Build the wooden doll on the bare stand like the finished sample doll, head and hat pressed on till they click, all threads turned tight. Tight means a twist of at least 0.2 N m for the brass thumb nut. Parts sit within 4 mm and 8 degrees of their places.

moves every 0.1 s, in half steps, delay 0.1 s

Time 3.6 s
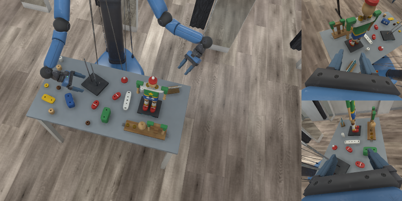C564 R410847446583556502502500400094e376794521 L568829464445569454436500577051e539793542

R500542500e500540500 L500542502e500542500
R500540500e500542500 L500538502e500542500
R500544502e500542500 L500542500e500542500
R500540502e500542502 L500540500e500542500
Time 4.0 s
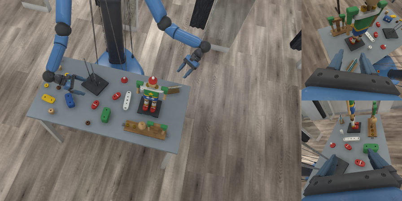C564 R410855446583556502502500400094e376801521 L568837464445569454436500577051e539800542

R500538500e500542502 L500538500e500542500
R500540500e500542500 L500540500e500542500
R500540500e500542500 L500540500e500542500
R500542500e500542500 L500542500e500542500
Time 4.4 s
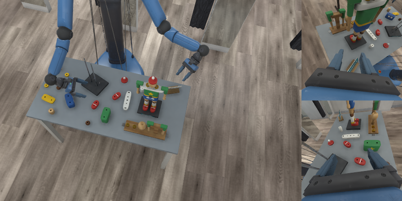C564 R410866446583556502502500400094e376812521 L568848464445569454436500577051e539812542

R500542500e500542500 L500542500e500542500
R500540500e500542500 L500540502e498542500
R500540500e500542500 L500540502e498542500
R498542500e500542500 L500542500e500542500
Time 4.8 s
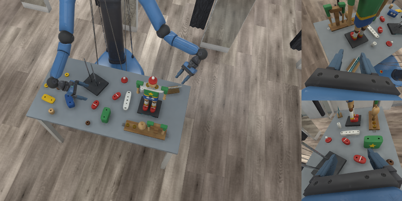C564 R410874446583556502502500400094e376819521 L568856464445569454436500577051e539819542

R498536500e500544502 L500536500e500542500
R500524500e501542506 L500524500e500538500
R500514502e501526504 L500512500e500522500
R500504502
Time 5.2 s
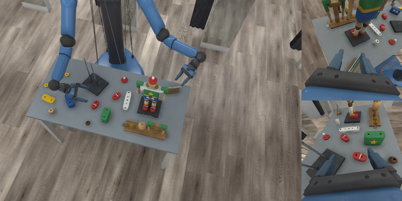C564 R410881446583556502502500400094e376829521 L568863464445570454436500577051e539828542

hold
hold
R500500500
hold
R506506497500506500500
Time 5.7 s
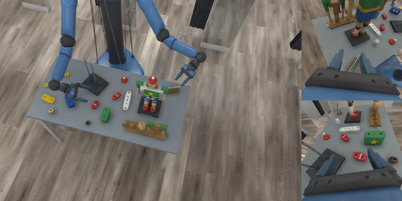C564 R410881446583556502502500400094e376830521 L568863464445569454436500577051e539828541

R513514491500518500500
R521524484500530500500
R530532478500538500500
R534534475500544500500
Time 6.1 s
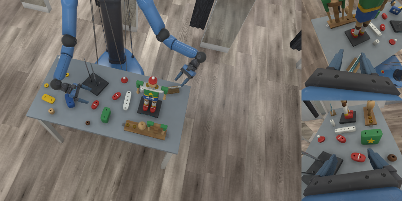C564 R412884444582556491490500401094e377833525 L568863464445569454436500577051e539828541

R532528475500544500500
R525528481500538500500
R516532487500530500500
R509534492500520500500
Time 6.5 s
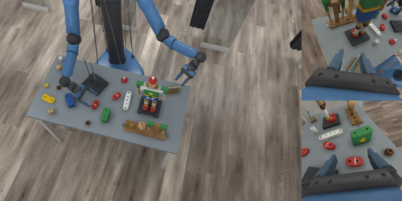C564 R420892438575556465457501410094e383840537 L568863464445569454436500577051e539828541

R503532495
R502524500
R500510500
hold
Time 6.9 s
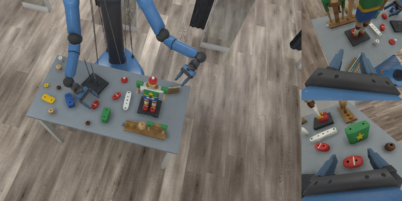C564 R420898437573556461452501412094e383840536 L568863464445570454436500577051e539828541

R500500500500502500500
hold
hold
R498514502498500500500
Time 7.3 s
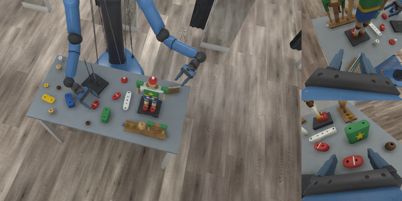C564 R420898437572556460451501413094e384840537 L568863464445569454436500577051e539828541

R499528504498498500500
R501532504
R500528500
R500522500
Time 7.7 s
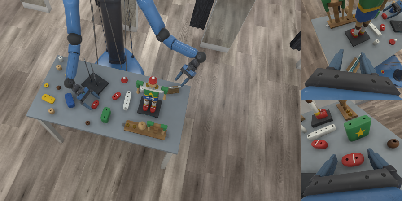C564 R420903438573556460452500412094e383838534 L568863464445569454436500577051e539828541

R500516500
hold
R500500500
hold
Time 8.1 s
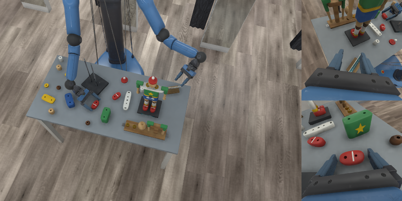C564 R420906438573556460452500412094e383838533 L568863464445569454436500577051e539828541

R500500500500500500460
R500500500500500500460
R500498500500500500460
R500498500500500500460
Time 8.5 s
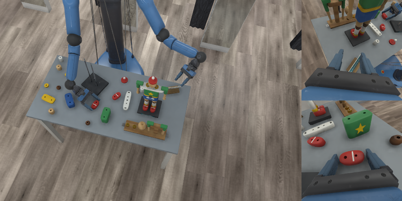C564 R420906438573556460452500412072e383838533 L568863464445569454436500577051e539828541

R500500500500500500460
R500500500500500500490
R498500502500500500490
R498500502500500500490
R500500500
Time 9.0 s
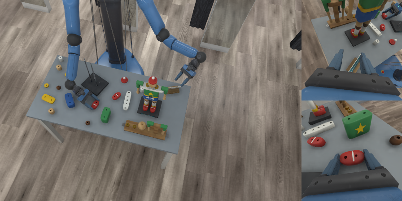C564 R420906438573556460452500412071e383838533 L568863464445569454436500577051e539828541

hold
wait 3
R500484500
R496468503500498500500
R479460508500490502500
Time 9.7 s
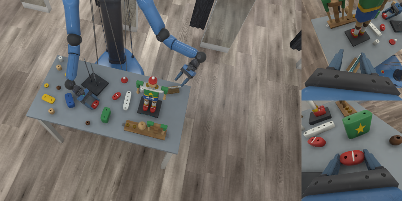C564 R420905438573556460452500412071e383838534 L568863464445569454436500577051e539828541

R460460516503478506500
R437456522504466509500
R418458530505454513500
R399462536503444518500
